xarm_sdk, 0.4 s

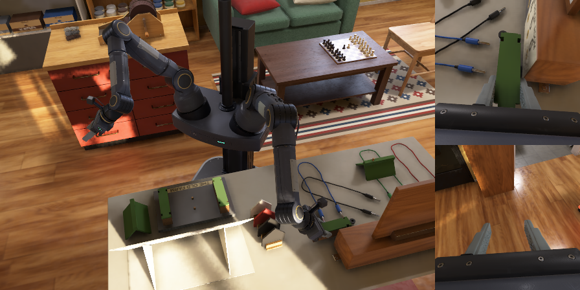R 506 -375 209, 33 -69 -64, -90 -43 0, 56. L 459 596 60, -45 51 -73, 76 65 0, 36. Base. Camera 1200 584 1148, -63 -33 -70, -43 90 -4
right.set_servo_cartesian([505.9, -374.9, 209.1, -179.9, -50.1, -64.8])
right.set_gripper_position(431)
left.set_servo_cartesian([459.0, 596.3, 59.8, -179.7, -43.0, 130.6])
left.set_gripper_position(276)
base.move(0.0, 0.0, 0.0)

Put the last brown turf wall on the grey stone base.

right.set_servo_cartesian([505.9, -374.9, 209.0, -179.9, -50.1, -64.8])
left.set_servo_cartesian([458.8, 596.0, 68.0, -179.8, -43.1, 130.7])
left.set_gripper_position(200)
base.move(0.1, 0.0, 0.0)
